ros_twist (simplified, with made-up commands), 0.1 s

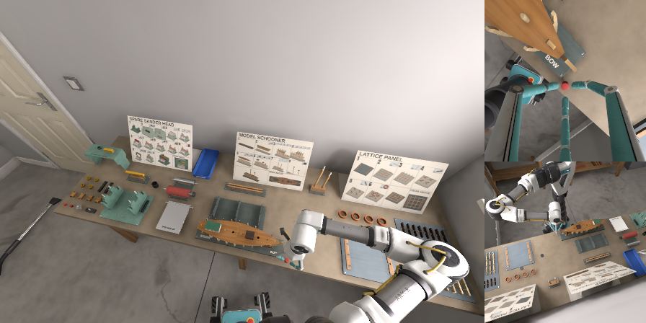R 311 -231 48, 1 0 -100, -1 -100 0, 32, tips 0 -22 199, 20 11 199, -19 11 200. Camera 109 -14 1030, 62 -3 -78, -6 -100 0

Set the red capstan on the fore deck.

twist: {linear: {x: 0.002, y: 0.001, z: -0.069}, angular: {x: 0.00, y: 0.00, z: 0.00}}
gripper: {position: 0.032}
thumb: {thumb_x: 0.000, thumb_y: 0.000, thumb_z: 0.000}
index: {index_x: 0.000, index_y: 0.000, index_z: 0.000}
middle: {middle_x: 0.000, middle_y: 0.000, middle_z: 0.000}
